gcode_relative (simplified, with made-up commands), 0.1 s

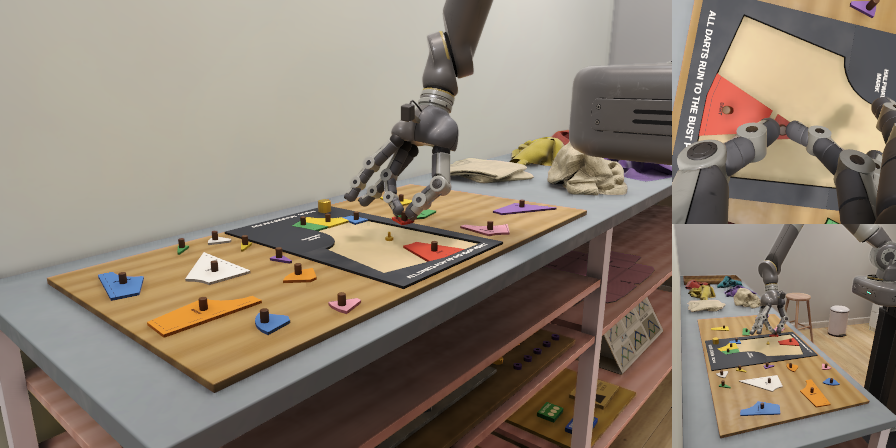R 549 -6 81, -4 43 -90, 96 26 8, 5, tips 0 -16 175, 30 95 177, 0 12 177, -30 103 173. Base. Camera -153 670 315, 77 -58 -26, -60 -80 -3

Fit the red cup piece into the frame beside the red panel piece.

G91 G1 X-0.2 Y0.4 Z-6.9 A0.0 B0.0 C0.0 S0.0
